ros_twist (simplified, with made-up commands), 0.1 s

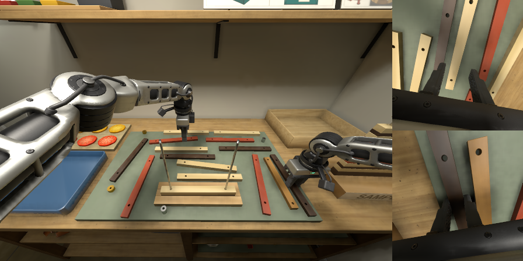R 399 -371 32, 0 0 -100, -3 100 0, 23. L 585 52 120, 0 0 -100, 100 0 0, 43. Base. Head 0 38. Camera 127 0 502, 79 0 -61, 0 -100 0

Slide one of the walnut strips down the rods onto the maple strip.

right_twist: {linear: {x: 0.000, y: 0.000, z: 0.044}, angular: {x: 0.00, y: 0.00, z: 0.00}}
right_gripper: {position: 0.000}
left_twist: {linear: {x: 0.000, y: 0.000, z: 0.000}, angular: {x: 0.00, y: 0.00, z: 0.00}}
left_gripper: {position: 0.043}
cmd_vel: {linear: {x: 0.000, y: 0.000}, angular: {z: 0.00}}
head: {pan: 0.00, tilt: 0.00}
